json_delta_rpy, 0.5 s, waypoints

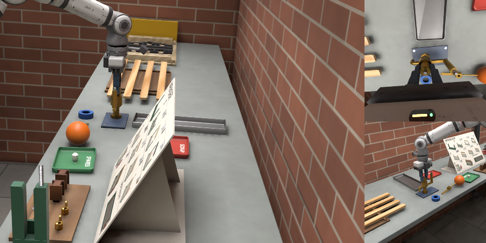R 489 480 108, 0 0 -100, 20 -98 0, 26. Camera 1023 -1226 636, -16 93 -33, 98 20 7

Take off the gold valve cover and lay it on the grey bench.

{"arm": {"position": {"x": -9.2, "y": 6.2, "z": 31.5}, "grip": 0.00}}
